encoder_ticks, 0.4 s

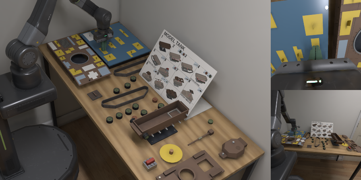R joints -14 47 89 0 44 105, 556 53 856, 0 0 -100, -100 2 0, 1. Torso joints 462. Base. Camera -302 -1422 2102, 44 58 -68, 82 -56 5
1892,2580,3062,2045,2552,3243,1,462,0,0,2048

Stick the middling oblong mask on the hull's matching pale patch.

1891,2557,3061,2045,2576,3244,0,462,0,0,2048
